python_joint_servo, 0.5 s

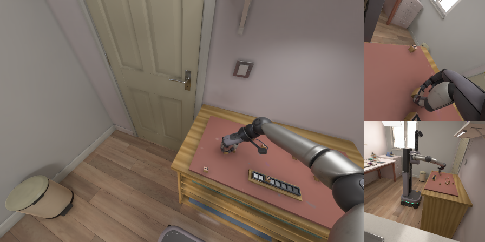R joints 98 29 63 71 -36 -63 -86, 523 -35 892, 0 0 -100, -31 95 0, 8, tips 13 25 104, 13 53 105, 5 36 59, -8 33 52. Torso joints 761. Base. Head 23 45. Camera 126 31 1437, 65 28 -71, 40 -92 0
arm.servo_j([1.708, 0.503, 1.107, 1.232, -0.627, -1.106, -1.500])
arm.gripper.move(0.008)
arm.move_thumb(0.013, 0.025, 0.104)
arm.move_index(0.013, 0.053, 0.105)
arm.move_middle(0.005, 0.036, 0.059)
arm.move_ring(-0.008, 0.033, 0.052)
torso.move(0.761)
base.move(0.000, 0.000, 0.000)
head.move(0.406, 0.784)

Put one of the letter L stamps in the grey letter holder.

arm.servo_j([1.803, 0.506, 1.109, 1.217, -0.668, -1.460, -1.750])
arm.gripper.move(0.000)
arm.move_thumb(0.014, 0.029, 0.103)
arm.move_index(0.014, 0.049, 0.104)
arm.move_middle(0.005, 0.037, 0.055)
arm.move_ring(-0.008, 0.034, 0.050)
